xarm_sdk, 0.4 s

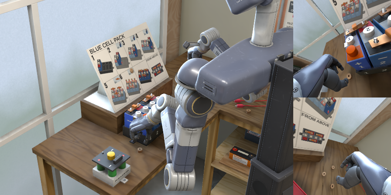R 624 -296 173, 0 0 -100, 96 -29 1, 16, tips 15 25 124, 16 69 125, 7 43 74, -10 40 66, -21 39 60. L 417 171 59, 0 0 -100, -80 -60 0, 16, tips 15 -25 124, 15 -69 126, 6 -43 74, -10 -40 66, -21 -39 60. Base. Camera -666 954 1085, 68 -51 -52, -60 -80 1
right.set_servo_cartesian([623.7, -296.1, 172.6, 179.7, 0.1, 73.2])
right.set_gripper_position(142)
right.move_thumb(15.2, 24.8, 124.1)
right.move_index(15.6, 68.7, 125.3)
right.move_middle(6.7, 42.9, 73.8)
right.move_ring(-9.7, 39.8, 65.8)
right.move_little(-21.0, 39.4, 59.5)
left.set_servo_cartesian([417.5, 171.3, 59.2, -180.0, 0.1, -52.8])
left.set_gripper_position(146)
left.move_thumb(15.3, -24.6, 124.0)
left.move_index(15.2, -69.0, 125.6)
left.move_middle(6.4, -43.2, 74.3)
left.move_ring(-9.8, -39.9, 65.9)
left.move_little(-21.1, -39.4, 59.9)
base.move(0.0, 0.0, 0.0)

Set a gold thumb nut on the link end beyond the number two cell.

right.set_servo_cartesian([624.0, -295.8, 172.4, 179.7, 0.1, 73.2])
right.move_thumb(15.4, 25.2, 124.1)
right.move_index(15.6, 68.3, 125.3)
right.move_middle(6.7, 43.0, 74.0)
right.move_ring(-9.8, 39.7, 65.7)
right.move_little(-20.8, 39.5, 59.6)
left.set_servo_cartesian([417.5, 172.3, 47.0, -180.0, 0.1, -52.8])
left.set_gripper_position(143)
left.move_thumb(15.3, -24.7, 124.0)
left.move_index(14.7, -69.4, 125.6)
left.move_middle(6.3, -43.3, 74.6)
left.move_ring(-9.9, -40.6, 65.0)
left.move_little(-20.8, -39.4, 60.0)
base.move(0.0, -0.1, 0.0)
